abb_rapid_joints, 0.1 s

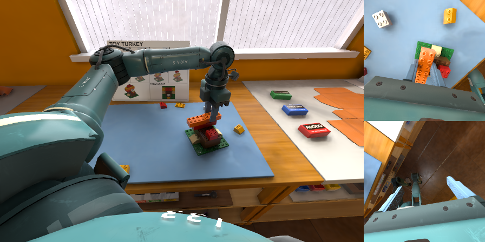R joints -9 130 33 103 -47 97 -149, 359 -319 300, 0 0 -100, 0 -100 0, 110. L joints 95 46 -88 99 -86 95 21, 475 213 96, 0 0 -100, -53 -85 -1, 30. Torso joints 260. Base. Head 38 41. Camera 96 52 416, 59 46 -66, 61 -79 0
T_ROB_R: MoveAbsJ [-9.0,129.6,33.0,103.4,-46.8,97.4,-148.6], vmax, fine, tool0;
T_ROB_R: g_MoveTo 110.0;
T_ROB_L: MoveAbsJ [95.1,46.1,-88.1,98.8,-86.0,95.0,20.8], vmax, fine, tool0;
T_ROB_L: g_MoveTo 30.3;
Set_torso [260.1];
Set_base [0.0,0.0,0.0];
Set_head [37.8,41.2];

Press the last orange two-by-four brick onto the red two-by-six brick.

T_ROB_R: MoveAbsJ [-9.4,129.9,33.0,103.1,-46.7,97.3,-148.8], vmax, fine, tool0;
T_ROB_L: MoveAbsJ [93.5,46.2,-88.7,98.5,-87.0,93.5,20.4], vmax, fine, tool0;
T_ROB_L: g_MoveTo 0.0;
Set_base [0.1,-0.1,0.0];
